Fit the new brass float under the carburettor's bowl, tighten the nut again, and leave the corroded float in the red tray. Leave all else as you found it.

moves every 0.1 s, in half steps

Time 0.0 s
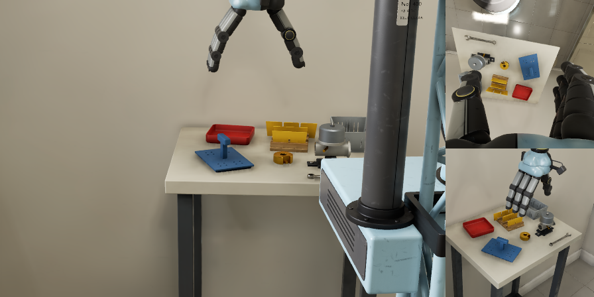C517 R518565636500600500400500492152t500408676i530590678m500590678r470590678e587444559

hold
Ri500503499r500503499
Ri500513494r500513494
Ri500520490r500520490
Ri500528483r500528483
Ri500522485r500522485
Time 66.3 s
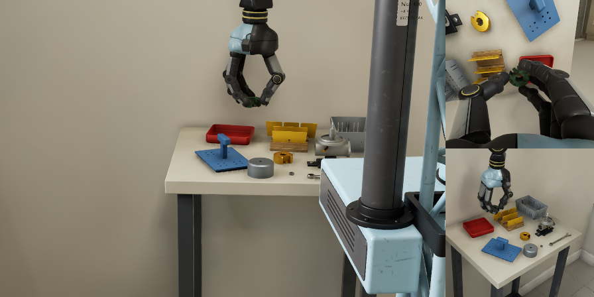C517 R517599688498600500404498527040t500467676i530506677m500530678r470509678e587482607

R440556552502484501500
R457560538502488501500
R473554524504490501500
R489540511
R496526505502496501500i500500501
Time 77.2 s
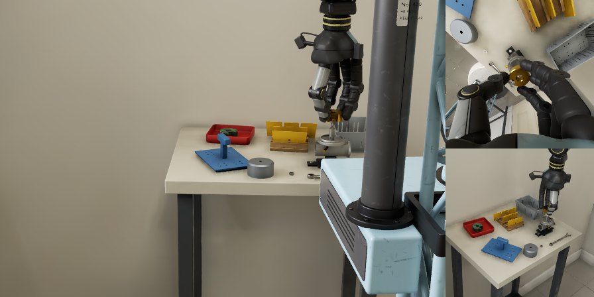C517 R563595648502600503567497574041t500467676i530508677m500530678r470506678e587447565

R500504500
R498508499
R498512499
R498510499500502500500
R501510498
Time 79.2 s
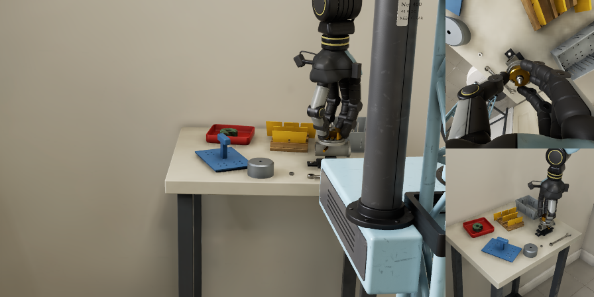C517 R563605648502600502568497573041t500467676i530509677m500531678r470506678e585451572

hold
hold
hold
Rt500504499m500497499
Rt500501500m500499500r500499500
Rt500499500m500501500r500501500
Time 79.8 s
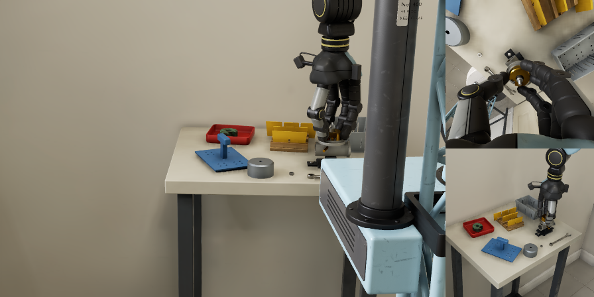C517 R563606648502600502568497573042t500466676i530509677m500531678r470506679e585451572

Ri500501500
Rt500499500i500502500m500501500r500501500
Rt500499500i500502500m500501500r500501500
Rt500496500i500504500m500503500r500504500
R500500500t500493500i500511500m500506500r500510499
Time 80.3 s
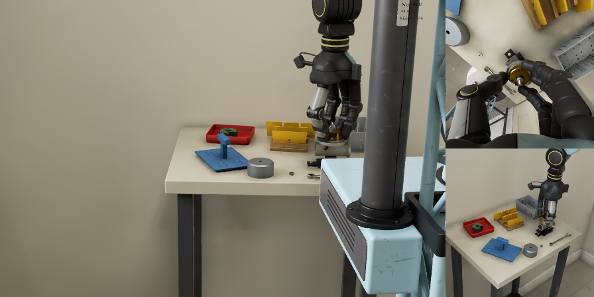C517 R563606648502600502568497573047t500464676i530512677m500534678r470509678e585451572

Rt500490500i500513500m500509500r500516500
Rt500489500i500520500m500511500r500521499
Rt500488500i500520501m500512500r500518500
Rt500488500i500521501m500512500r500519500
Rt500491500i500516501r500519501
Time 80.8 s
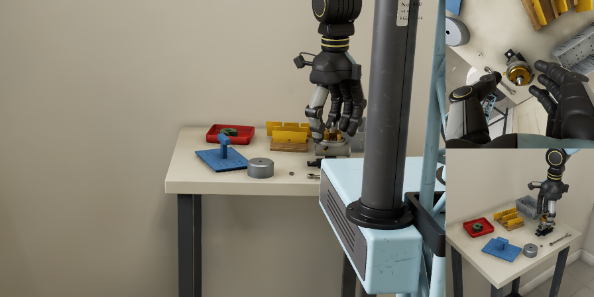C517 R563606648502600502568497573078t500448676i530540678m500550678r470535678e585451572

Rt500495500m500504500r500514500
R500496500t500499500m500501500
R500478500t500501500m500499500
R498458499500494500500t500502500m500498500
R487450494500470500500t500503500m500497500e522482473
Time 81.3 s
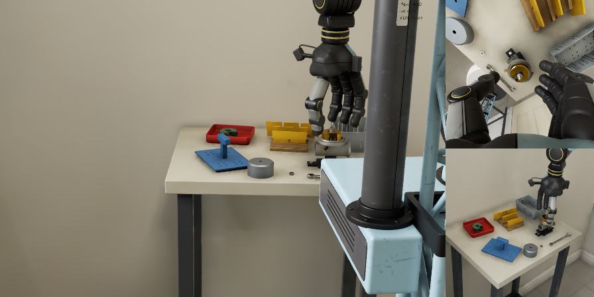C517 R562600648502600503565497576081t500447676i530546679m500551678r470546678e585449569

R474454489498444499500t500503500m500497500
R461466485498424499500t500503500m500497500
R453480481498416499500t500503500m500497500
R451490481498412499500t500503500
R453494481498412501500
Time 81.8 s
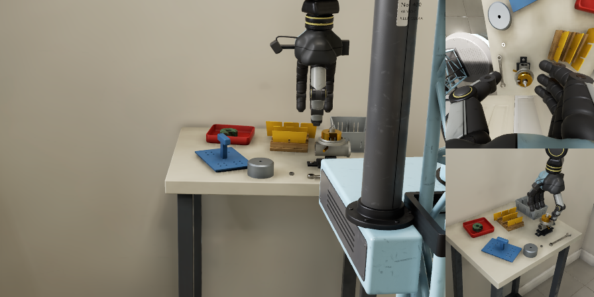C517 R551594644501600502499498600074t500450676i530546679m500547678r470546678e590447566

R455498482498410501500
R457500482500412500500
R459502485500412500500
R459502485498412499500
R459506485498412499500
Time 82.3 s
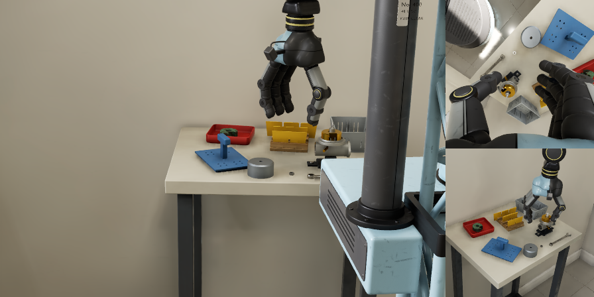C517 R540594640499600501427499569073t500451676i530546679m500547678r470546678e593448568

R459508485498412499500
R457510482500410500500e517516529
R459512485500412500500
R457516484500412500500
R455520484500412500500
